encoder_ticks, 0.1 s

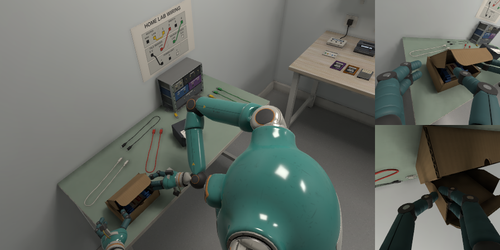R joints 83 41 -112 123 -14 -96 46, 489 -90 88, 96 8 -26, -2 98 22, 0, tips 0 -6 145, 12 10 146, -12 9 147. L joints 23 17 4 108 64 -64 60, 528 120 121, 58 -75 -33, -74 -65 17, 62, tips 0 40 145, 12 -39 146, -12 -39 146. Torso joints 473. Base. Camera 12 481 1077, 30 -65 -70, -94 -32 -9
2995,2509,777,3442,1886,952,2576,0,0,-6,145,12,10,146,-12,9,147,2310,2243,2089,3280,2778,1316,2726,62,0,40,145,12,-39,146,-12,-39,146,473,0,0,2048

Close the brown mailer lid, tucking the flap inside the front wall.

2995,2510,776,3441,1886,956,2576,0,0,0,143,12,1,142,-12,-4,140,2435,2320,2056,3251,2784,1194,2773,63,0,40,145,12,-40,146,-12,-39,146,473,0,0,2048
